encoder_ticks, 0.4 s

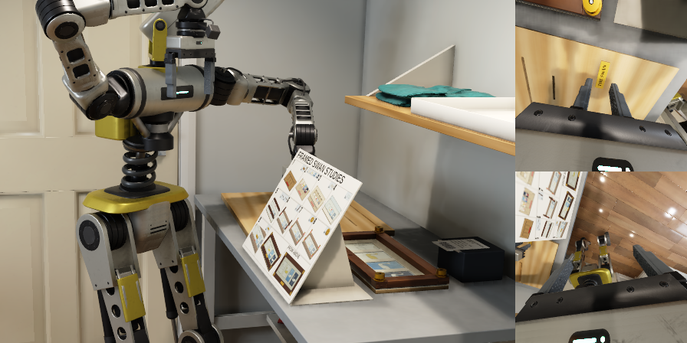R joints 147 44 -106 114 -44 97 -113, 303 -157 435, 0 0 -100, 0 -100 0, 110. L joints 61 79 -86 128 -110 74 12, 302 308 76, 0 0 -100, -64 -77 0, 32. Torso joints 452. Base. Camera 1465 -1404 600, -60 77 -20, 79 62 3
3717,2544,841,3342,1549,3153,764,110,2739,2952,1067,3507,792,2890,2180,32,452,0,0,2048

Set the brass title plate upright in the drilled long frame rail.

3717,2544,841,3342,1549,3153,764,110,2715,2926,1054,3479,762,2865,2187,32,452,0,0,2048
